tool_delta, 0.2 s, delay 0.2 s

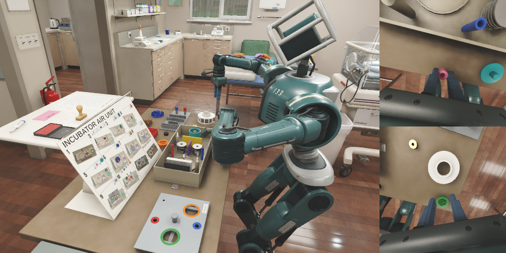R 167 474 1330, 0 100 -1, -26 1 97, 31. L 152 590 854, 0 100 0, 24 0 97, 21. Base. Camera 630, 1 45 89, 100 -2 0

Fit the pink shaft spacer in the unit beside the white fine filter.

L562486434500500500494 B500500500
